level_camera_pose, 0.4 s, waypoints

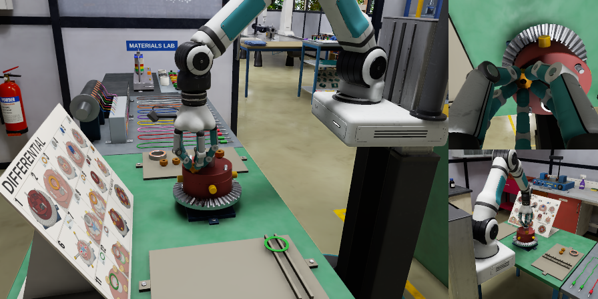R -66 368 833, 0 100 0, 77 0 64, 21, tips 0 -18 147, 17 -6 147, 10 15 146, -12 15 147, -17 -4 147. Base. Camera 513, 1 37 93, 100 -2 0
R484592458500600500577500564021t500500500i500500500m500500500r500500500l500500500 B500500500

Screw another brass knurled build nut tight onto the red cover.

R484591458500600505544495590031t500494499i506499500m502504500r498503499l495495500
